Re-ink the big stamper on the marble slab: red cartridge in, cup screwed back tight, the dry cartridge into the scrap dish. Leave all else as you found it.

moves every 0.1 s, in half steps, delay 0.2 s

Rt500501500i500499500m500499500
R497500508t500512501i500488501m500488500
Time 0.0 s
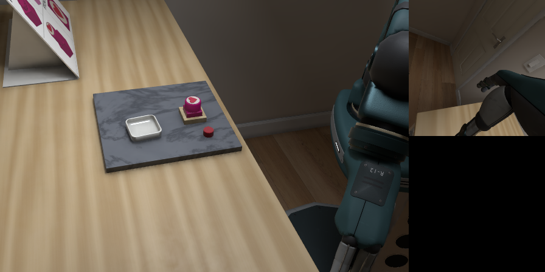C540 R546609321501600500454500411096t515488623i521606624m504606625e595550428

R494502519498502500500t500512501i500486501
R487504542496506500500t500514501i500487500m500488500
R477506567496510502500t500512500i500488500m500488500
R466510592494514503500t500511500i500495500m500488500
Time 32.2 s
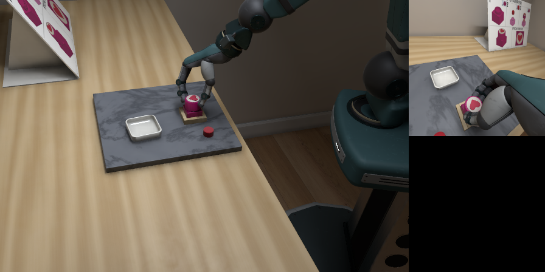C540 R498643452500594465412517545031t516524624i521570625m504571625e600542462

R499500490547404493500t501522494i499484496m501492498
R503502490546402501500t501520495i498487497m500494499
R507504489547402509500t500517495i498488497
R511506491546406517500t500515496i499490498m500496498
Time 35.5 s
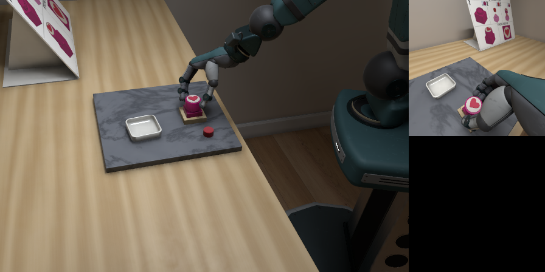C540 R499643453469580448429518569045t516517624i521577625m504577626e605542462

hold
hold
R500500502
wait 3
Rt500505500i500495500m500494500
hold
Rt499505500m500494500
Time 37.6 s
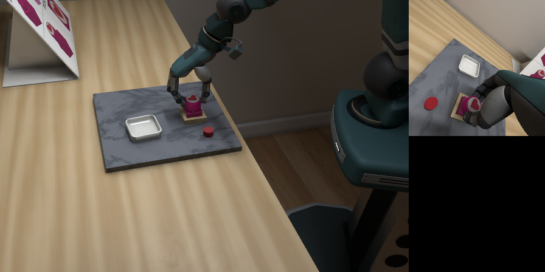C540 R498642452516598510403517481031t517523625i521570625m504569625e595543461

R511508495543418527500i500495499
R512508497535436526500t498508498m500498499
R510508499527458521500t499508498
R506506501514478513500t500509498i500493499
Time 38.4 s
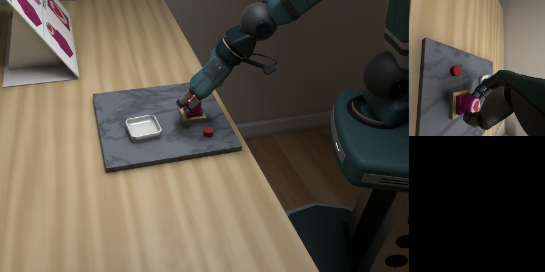C540 R499643451470584546436518425032t516523624i521571625m504569626e603542461

Rt500503500i500498500m500499500
R500502504498504498500t500499500i501501500m500501500
R498502504491514491500t500497500i500503500m500503500
R494500505484528484500t500495500i500505500m500505500
R491498505471550475500t500495500i500506500m500507500
R489496507462570470500t500497500i500504500
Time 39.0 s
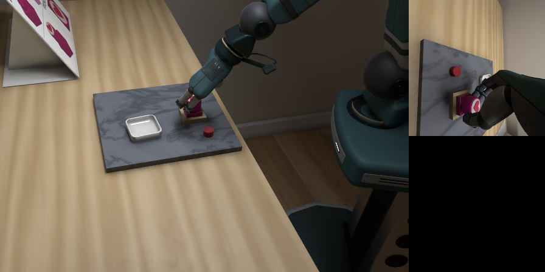C540 R499643451477587544432518429037t516521625i521573625m504572626e601542461

R489496509457584475500i500501500m500502500
R491496509458588481500i500499500
R495496509458588489500
R497498510461584494500
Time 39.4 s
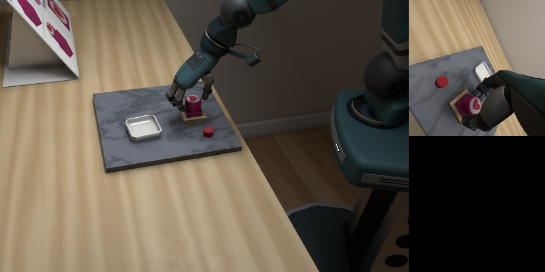C540 R498643452512597520407518467045t515517625i521578625m504577626e594543461

R501500510470568499500
R501500508478548502500
R500500504488526503500
hold
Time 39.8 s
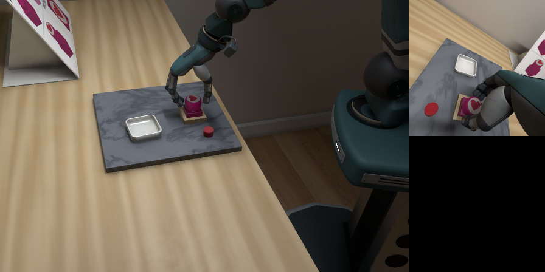C540 R498643452517597486403520516045t515517625i521577625m504577626e595543462

R500500502500500500500
hold
Rt500505500i500495500m500494500
R500500500
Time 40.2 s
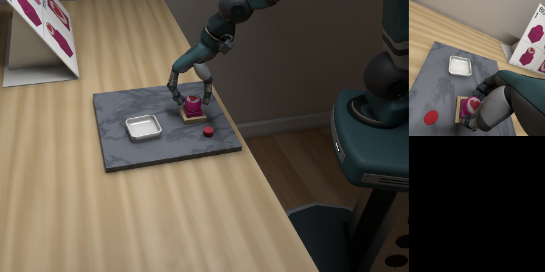C540 R498642452515597481404519522045t515517625i521577625m504577626e596543462

Rt500505500i500495500m500494500
R500500500500498500500t500501500i499500500m500499500
R500500500502496500500t500511498i499494499m500496499
R500500498508482499500t501521494i499488497m501493497
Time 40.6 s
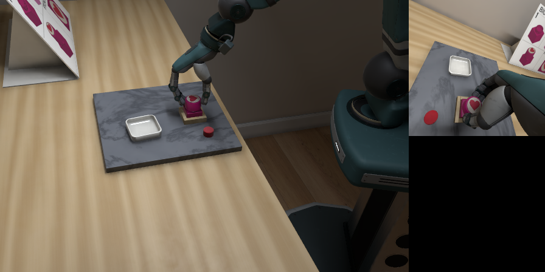C540 R498643452515597482404519522036t516521625i521572625m504571626e596543462

R500500496516468498500t502524493i500485496m501491497
R499500494518460498500t501520494i500487496m501492497
R499498494518460498500t501518495i500487497m500491497
R500496496512474499500t501517496m500492498
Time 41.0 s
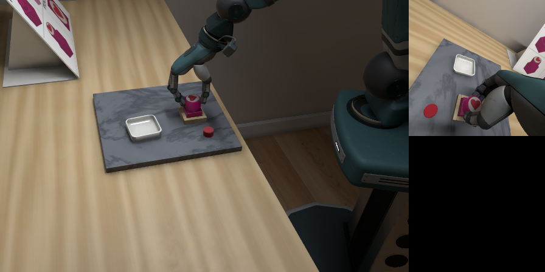C540 R498643452519598494402519504031t516525624i521571625m504571625e594543461

R500492498t501516496i499489498
R500488500t501515496i499490498m500493498
R500488500t501514497i499491498
R500492500t500512497m501494498
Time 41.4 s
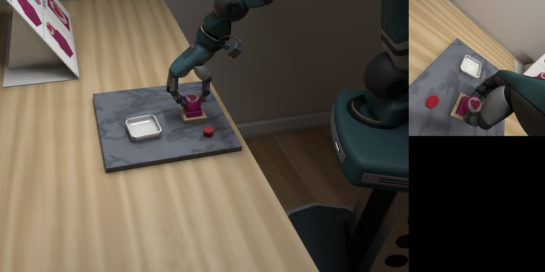C540 R498641452519598502402519493031t516524624i521570625m504570625e594543461

Ri500492498
Rt500511498i500493499m501495499
hold
R500498500t501512498
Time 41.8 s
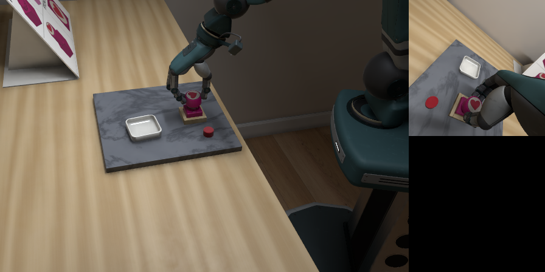C540 R498640452519598502402520494032t515523624i521570625m504570625e595543461

R500488500t501511498
R496476504500502500500t501510498i499494498m500495498
R483474526496514502500t501509498
R467482550492528503500t501508499i499495499
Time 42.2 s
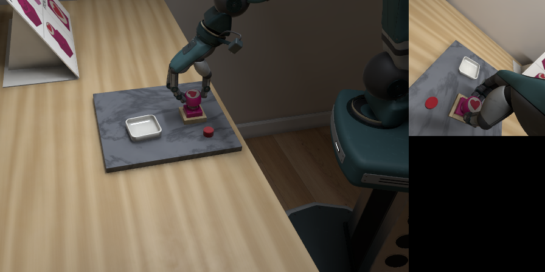C540 R498638452519598501402519494032t515523624i521570625m504570626e596543461

R457502567491538505500t501509498
R456520569491538505500t501512498i500493499
R471538548493524505500
R487550524498510502500
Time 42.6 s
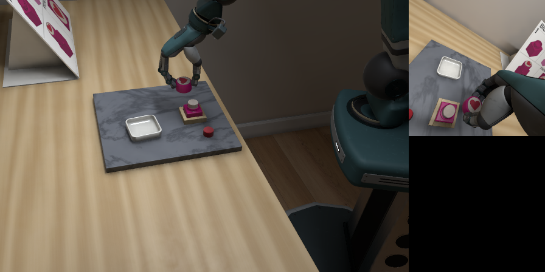C540 R490637463516598490403517516032t516523624i521570625m504570625e591544463

R499550510500502502500t501511498
R501544506t501510498i500494499
R500532502t501509498m500496499
R500522500i499495499
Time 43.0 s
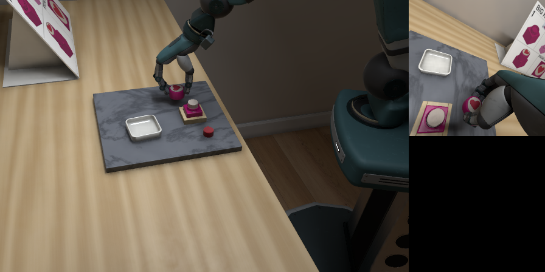C540 R488647466514598489403516521032t516523624i521570625m504570625e585546464

hold
hold
Rt500509498
hold
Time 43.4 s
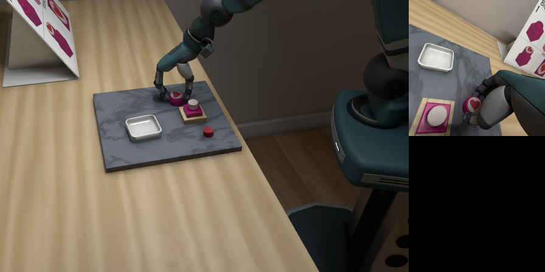C540 R488650466514598489403516521032t516523624i521570625m504570625e584546464

Rt500507499i500496499m500497499
R500500500500502500500t500502500i500499500m500499500
Rt500499500i500501500m500501500
Rt500497500i500503500m500503500
R500498500t500495500i500505500m500505500
R500484500500500500500t500495500i500505500m500506500
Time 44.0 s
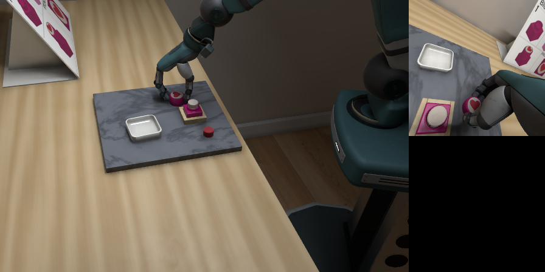C540 R488650466514598488404516521035t516521624i521572625m504571626e584546464

R502468498500498500500t500497500i500503500m500504500
R511450487502492504500m500501500
R521440471505484507500
R538458447510472515500t499500500
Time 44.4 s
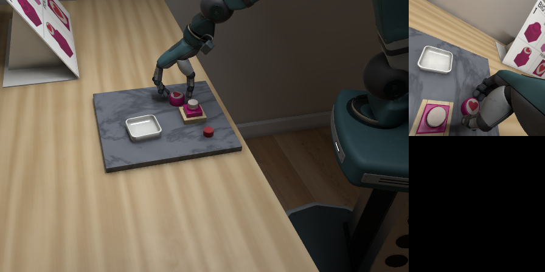C540 R488645466513598489403515520045t516517624i521577625m504577626e588545464

R550482430512464519500
R545496438510468517500
R527500459507478509500
R512502479502490504500
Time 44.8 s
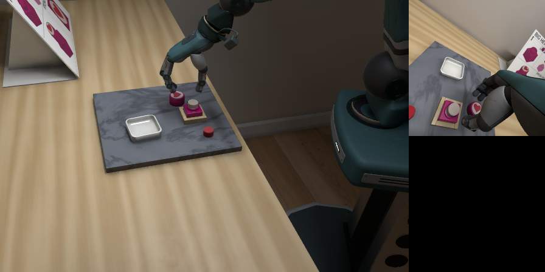C540 R496638455504600498400504500045t515517624i521577625m504577626e602542462

R505500489
hold
R500500498
hold
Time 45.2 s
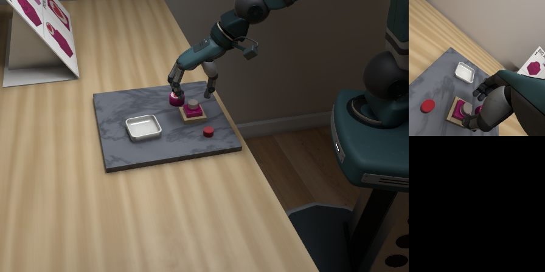C540 R499638452500600500400500494045t515517624i521577625m504577626e604542462

hold
R500510500t500503500i500498500m501498500
R500520500t501512498i500492499m501495499
R500526500t500505499i500497499m500498499
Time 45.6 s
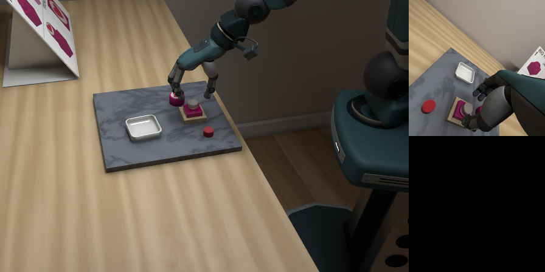C540 R499638452500600500400500494045t515517624i521577625m504576626e603542462

R500524500t501514497i500491498m500494498
R500514500t500501500i500498500m500499500
Rt501508499i500494500m500496500
R500500500t499492502i500504501m500501501
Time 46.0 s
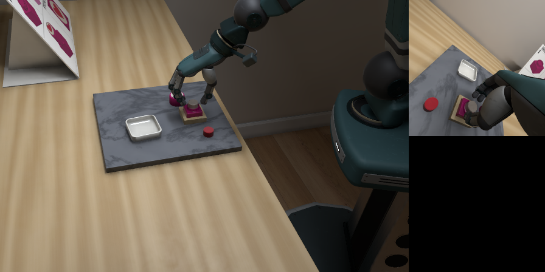C540 R499643451501600500400501494027t516528623i521569624m504571624e601542462

Ri500504501
hold
Rt500505500i500495500m500495500
Rt500512500i500488500m500489500
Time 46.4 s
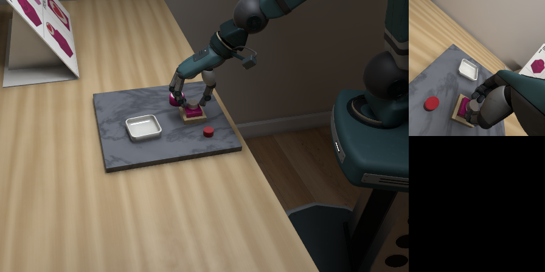C540 R499644451501600500400501494033t515523624i521571625m504571625e600542462

Rm500489500
Rt500504499i500498499m500499499
Rt501508497i500497498m500499498
Rt502513496i500494497m500498498
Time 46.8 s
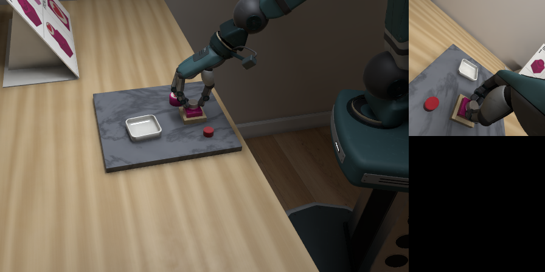C540 R499643451500600500400500494018t515530625i521563626m504564626e600542462

R500498500t501509497i500495498
R500488500t501506499i500495499
R496478496500498502500
R472478483500496502500
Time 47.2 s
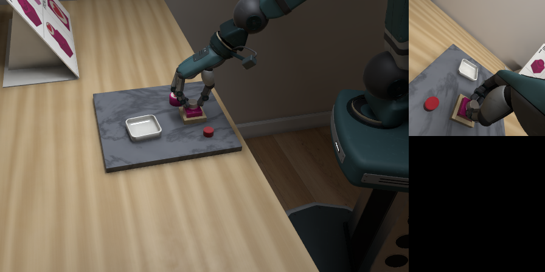C540 R499643451501600500400501494017t515532624i521564625m504564625e601542462

R442486466500494500500t500508498i499495499
R420494453500492498500
R414500447500490500500
R418508449500490502500t501510497i500494498m500497499
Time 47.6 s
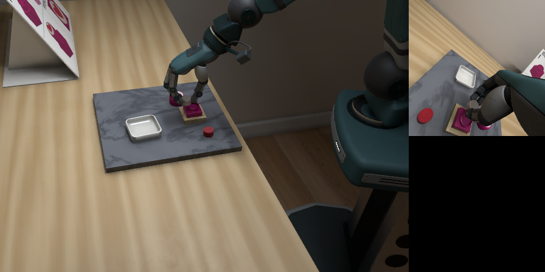C540 R491639447500600500400500490017t515531624i521563625m504564624e593544460

R427516456t501511497i500493498m500496499
R450518467498496502500t501512497i500492498
R472516481
R489510491t501509497i499494498
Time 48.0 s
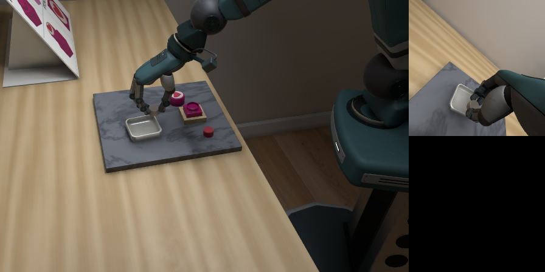C540 R474642437501600500401501485017t515532624i521563625m504564625e578548457

Rt501507498i499495498m501497499
hold
Rt501508498
R500502500
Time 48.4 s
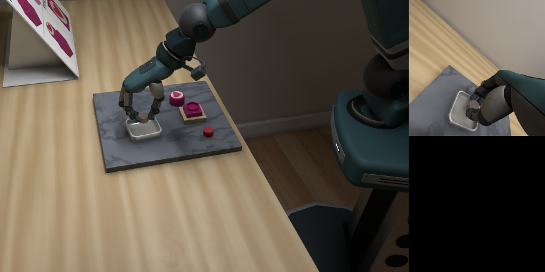C540 R472643436500600500401500484017t515531624i521563625m504564625e577549457

R500508500
R500514500
R500520500
R500524500
